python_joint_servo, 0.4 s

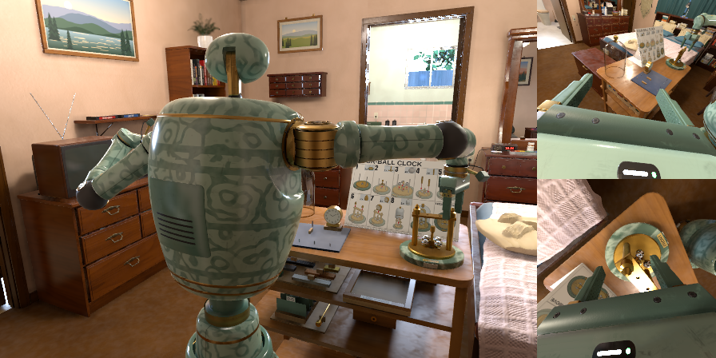R joints 99 51 -105 60 -111 94 83, 568 -459 159, 0 0 -100, -97 23 0, 78. L joints -38 35 78 123 -79 90 -85, 277 454 331, 77 -59 -26, -63 -77 -11, 110. Torso joints 322. Base. Camera -656 -623 537, 79 57 -23, 58 -82 -2
right.servo_j([1.734, 0.897, -1.835, 1.050, -1.932, 1.648, 1.441])
right.gripper.move(0.078)
left.servo_j([-0.661, 0.603, 1.358, 2.139, -1.372, 1.579, -1.491])
left.gripper.move(0.110)
torso.move(0.322)
base.move(0.000, 0.000, 0.000)

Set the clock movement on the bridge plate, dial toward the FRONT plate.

right.servo_j([1.746, 0.901, -1.838, 1.057, -1.935, 1.660, 1.435])
right.gripper.move(0.086)
